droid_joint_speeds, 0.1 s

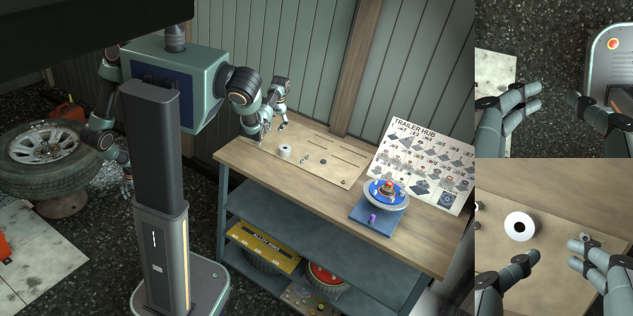R joints 28 -3 76 -3 -105 -100, 560 -214 984, 0 -1 -100, -18 98 -1, 32, tips 0 -25 146, 12 24 146, -12 24 146. L joints -32 8 72 0 -41 89, 103 335 656, -2 12 -99, -8 -99 -11, 30, tips 0 24 145, 12 -23 147, -12 -23 147. Torso joints 886. Base. Camera -980 -643 2028, 73 29 -62, 41 -91 6

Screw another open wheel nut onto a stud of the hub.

[0.01, 0.00, -0.02, -0.01, 0.01, 0.00, 0.75, 0.000, 0.000, 0.000, 0.000, 0.000, 0.000, 0.000, 0.000, 0.000, 0.01, 0.00, -0.01, 0.01, 0.00, -0.01, 0.76, 0.000, 0.000, 0.000, 0.000, 0.000, 0.000, 0.000, 0.000, 0.000, 0.000, -0.012, 0.019, 0.08]
